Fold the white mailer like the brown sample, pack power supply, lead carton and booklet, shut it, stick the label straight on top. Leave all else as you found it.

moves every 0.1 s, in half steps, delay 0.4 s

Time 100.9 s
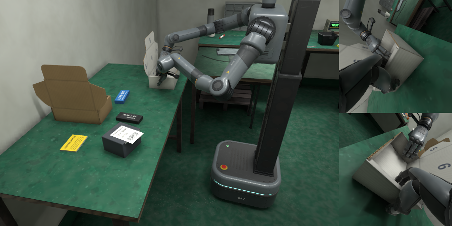C533 R487662633478597510474504404059t516507623i527582624m506583625r485578621e586598672 L482658578458590514482507402004t517459621i525439622m506439623r486437620e557624486

L493528512493500533500t501491497
L495530509492502525500i500499500r500499501
L496534507492504518500t500490497r500500501
L496538507
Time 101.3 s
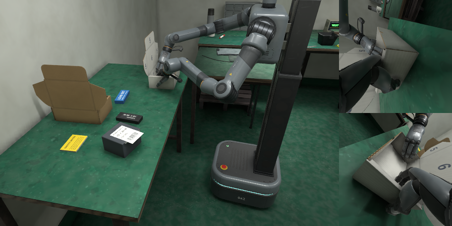C533 R487662633478597511473504404059t516507623i527582624m506583625r485578621e586598671 L481659579437577510482498402005t517460622i525438623m506439623r486439620e561627485

L495542504495502509500t499489497r500501500
L495540501498502508500
L495538501t501488496i500499501
Lt501488496
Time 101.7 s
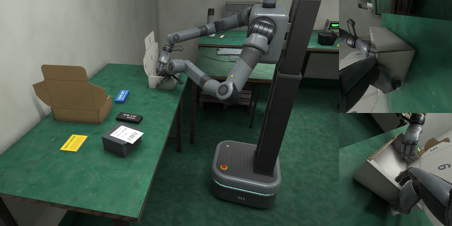C533 R487661634477597511473505404059t516507623i527582624m506583625r485578621e585598671 L480659580427568506482490402009t519464623i525437623m506439623r486438621e565629487

hold
hold
hold
hold
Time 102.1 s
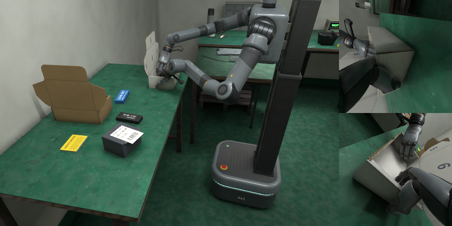C533 R487662634477597511473504404059t516507623i527582624m506583625r485578621e585598671 L480660580427569504483488402010t517465624i525436623m506439623r486439621e564630488

hold
Lt503480492i500505498m500502499r500501500
Lt504469486i499511496m500506498r500502499
Lt505466483i499512495m500506497
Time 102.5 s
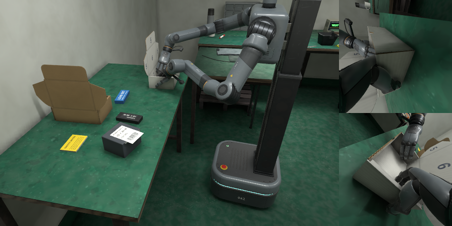C533 R487661634477597511473505404059t516507623i527582624m506583625r485578621e585598671 L480660580427569504483488402011t516465623i525436624m506439623r486439621e564630488

Lt505466483i499509497m500506498r500504499
Lr500503499
hold
hold
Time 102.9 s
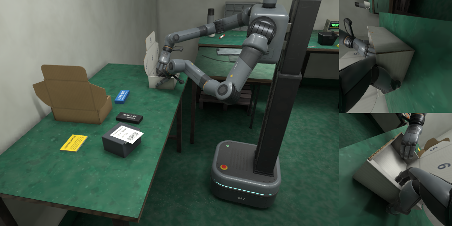C533 R487661634477597511473505404059t516507623i527582624m506583625r485578621e585598671 L480660580427569503484487402005t516463623i525442622m506442622r486440620e564630488

L495522501507506500500t504474489i500506498m500504499
L493508500512504491500t501491497i500502499m500501499e501496491
L492498502512502484500t500501500i500499500m500499500r500499500
L494490503509502480500t500501500i500499500m500499500r500498500
L494492503505502487500t500501500i500498500m500498500r500498500
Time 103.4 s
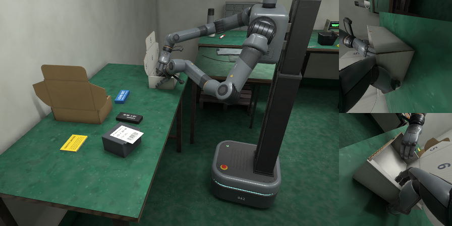C533 R487661634477597511473505404059t516507623i527582624m506583625r485578621e585598671 L480660580427569503484487402004t516463623i525442622m506443623r487443619e564630488

L496496502t500501499i500497500m500498500r500497500
R500520500 L497500501t500506499i501493501m500494500r499493501
Lt501513500i501489502m500491501r499490501
Lm500492501
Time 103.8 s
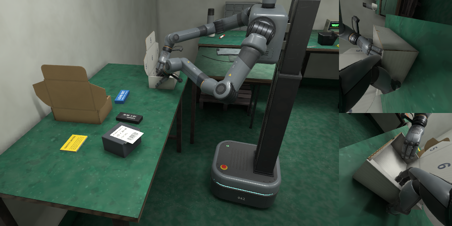C533 R487662633478597510473504404059t516507623i527582624m506583625r485578621e586598672 L480659580437577507483495402008t516465623i525441622m506441623r486442619e561628487

Lt500506500m500495501r500495501
R499510502 L498498499501500494500i500499501m500497501
R496486502503500499500 L497484498502502480500i500501501
R496454502e501474514 L497462498501502470500t500502500i500499500m500496500r500497500
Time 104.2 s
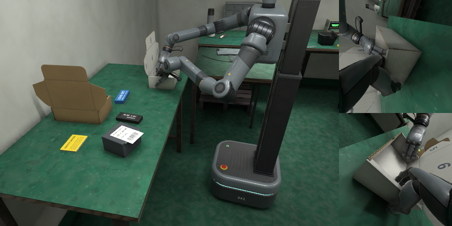C533 R487662633478597510473504404059t516507623i527582624m506583625r485578621e586598671 L480658580438578509482496402021t516472623i525433623m506435623r486435620e561627487

R508422502499500502500t501502500r499506500e512462528 L505438499498500468500t500502501m500497500r500497500
R523406500496500502500i500501500r500505500 L517420498497500466500t500505501i500495500m500495500r500495500
R534406497494500503500r500505500 L524410495498500464500
R547418499490504501500 L531416483502498464500
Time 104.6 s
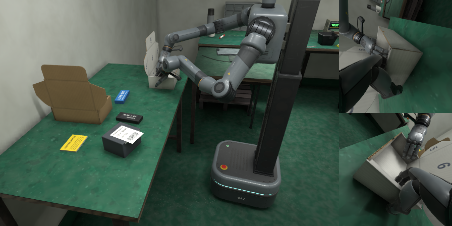C533 R487659634478597511474505404059t516508623i527583624m506583625r485578621e585595673 L480656580446583510481499402032t516478623i526429625m506429624r485430621e556624487

R567444511488516497500 L541438457507488472500r500499500
R585464521485524494500 L551458432509478477500
R595476527483528493500e597468547 L558472420509474480500
R598482531483530493500 L560478417511474481500
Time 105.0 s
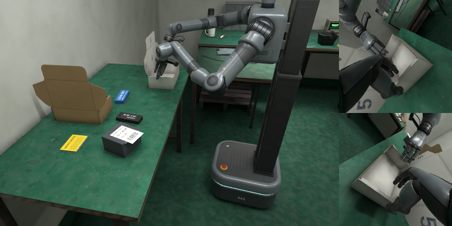C533 R491642633477597509474502404057t517509623i527583624m506583625r484583621e590589678 L483642579465593508481502402040t516482624i526425625m506425624r485425621e550618488

R597486533484530491500 L560486417509476480500e581512441
R594486534486528492500 L561486420509476480500e586510448
R592486533485528494500 L561484422509474480500e590508453
R595486532485528494500 L555486433507478483500
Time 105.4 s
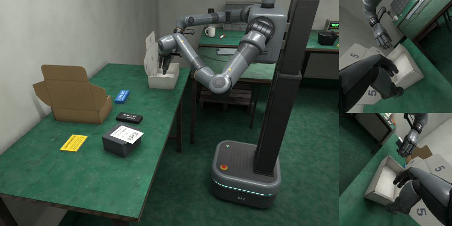C533 R511632638481598501456493410057t517509623i527583624m506583625r484584621e614581691 L496631565482598512497511401042t516483624i526424625m506424624r485424621e560618474

R595484532484528491500 L531494463
R579486527488524493500
R539492516493514496500
hold
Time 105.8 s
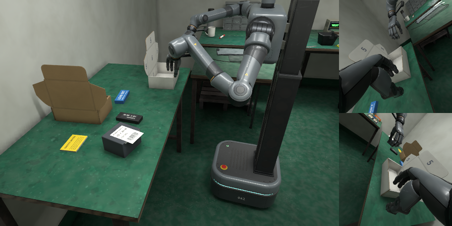C533 R531629644485599494438486423057t517509623i527583624m506583625r484584621e638565693 L509627548494598517517518403042t516483624i526424625m506424624r485424621e578620464

hold
hold
hold
hold
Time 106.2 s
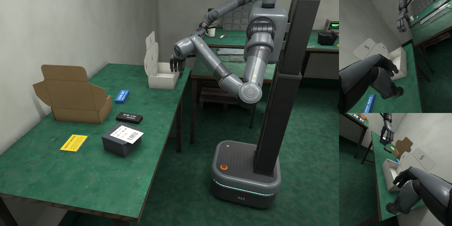C533 R545626648487598489427483434057t517509623i527583624m506583625r484584621e647549688 L512626545495598517520518404042t516483624i526424625m506424624r485424621e580620463

R503500499 L503498499
R504498500 L505498499
hold
hold
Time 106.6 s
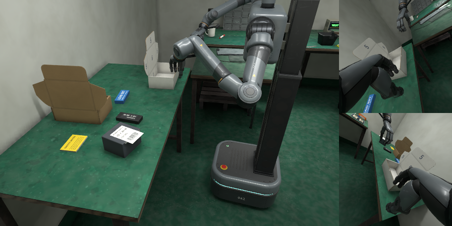C533 R545627648487599489427483434057t517509623i527583624m506583625r484584621e647549689 L511627545495598517520518404042t516483624i526424625m506424624r485424621e580620463

hold
hold
B500500502
B500500507
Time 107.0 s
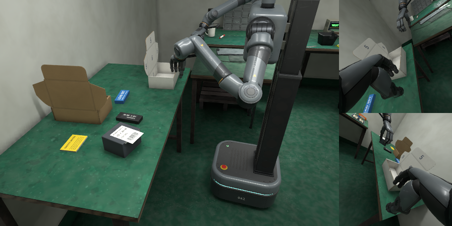C533 R545626648487599489427483434057t517509623i527583624m506583625r484584621e647548688 L512626545495598517520518404042t516483624i526424625m506424624r485424621e581620463

B500500516
B500500525
R499500497 L499500497501498498500 B500500534
B500500541
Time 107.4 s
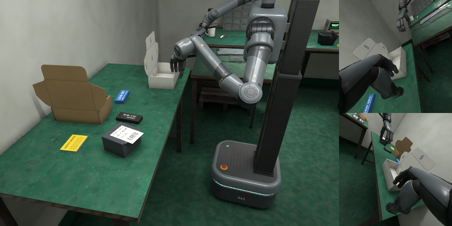C533 R545626648487599489427483433057t517509623i527583624m506583625r484584621e646548688 L512626544495598517520518404042t516483624i526424625m506424624r485424621e581620463

R499500497 L499500497500500500500 B500500547
B500500553
B500500559
B500500565
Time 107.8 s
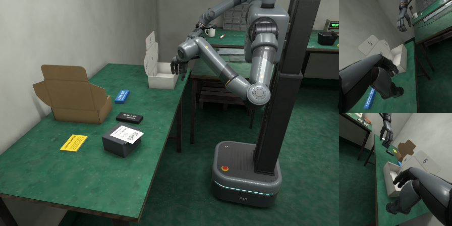C533 R538626641488599488433483428057t517509623i527583624m506583625r484584621e639548689 L514626535494598517529518406042t516483624i526424625m506424624r485424621e587620460

L501500498 B500500571
B500500575
B500500578
B500500581
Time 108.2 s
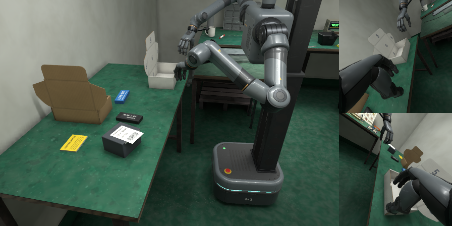C533 R525626621491599486447483417057t517509623i527583624m506583625r484584621e613549687 L521626513491598515546518413042t516483624i526424625m506424624r485424621e609620452

R498500499 B500500583
R499500497500498500500 B500500585
B500500585
B500500584
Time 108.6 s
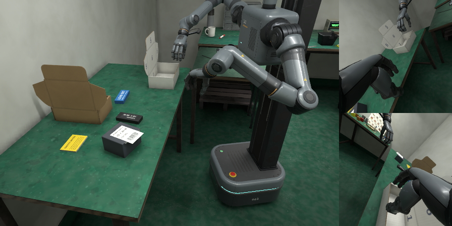C533 R515626595494599484468483407057t517509623i527583624m506583625r484584621e584549679 L535626488488598513564518425042t516483624i526424625m506424624r485424621e635620450

B500500582
B500500581
B500500578
B500500574
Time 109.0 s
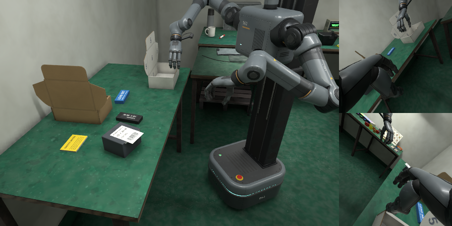C533 R510626567498599483490483402057t517509623i527583624m506583625r484584621e563549668 L554626468485598510579518441042t516483624i526424625m506424624r485424621e656620452

R501500503 B500500569
B500500563
B500500558
B500500551
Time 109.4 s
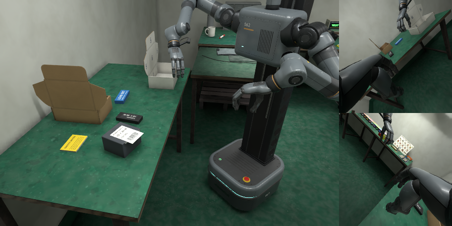C533 R512626538502599483513483402057t517509623i527583624m506583625r484584621e539549647 L578626452483598506591518462042t516483624i526424625m506424624r485424621e682620461

B500500544
B500500536
R499500502500502500500 L499500502 B500500529
L497500501 B500500522
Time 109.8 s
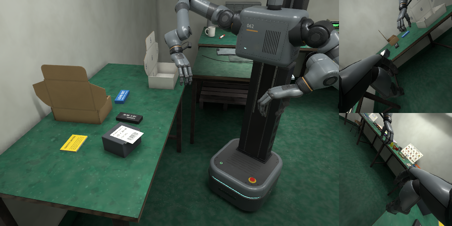C533 R519626516505599484531483407057t517509623i527583624m506583625r484584621e525549628 L600626444482598503596518479042t516483624i526424625m506424624r485424621e700620472

R499500502 B500500513
R499500502 L497500501 B501500505
B508500500
B521500499
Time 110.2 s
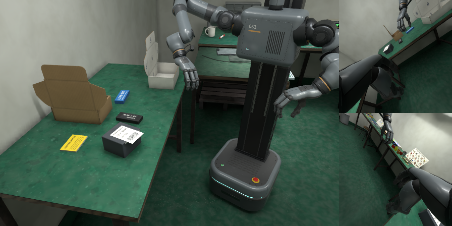C533 R525626504507599485541483410057t517509623i527583624m506583625r484584621e517549613 L613626441482598501598518490042t516483624i526424625m506424624r485424621e712620481

L498502496 B536500499
B548500500
B555500500
B558500500
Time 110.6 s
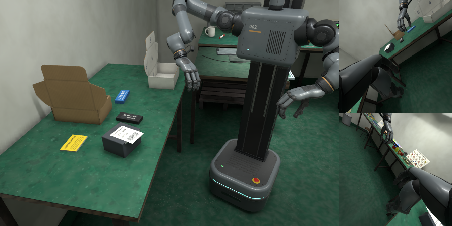C533 R524626502507599484542483411057t517509623i527583624m506583625r484584621e516548611 L613626440482598501598518491042t516483624i526424625m506424624r485424621e712620481

B557500500
B551500500
B541500500
B529500500
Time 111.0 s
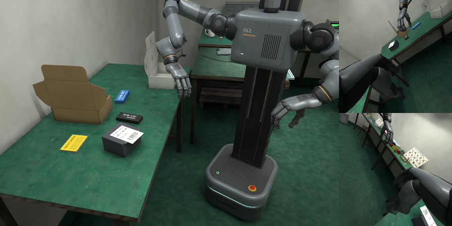C533 R512627484507599485541483411057t517509623i527583624m506583625r484584621e506548596 L600627421482598501598518491042t516483624i526424625m506424624r485424621e701620465

B514500500
B503500497
B498500492
B499500484
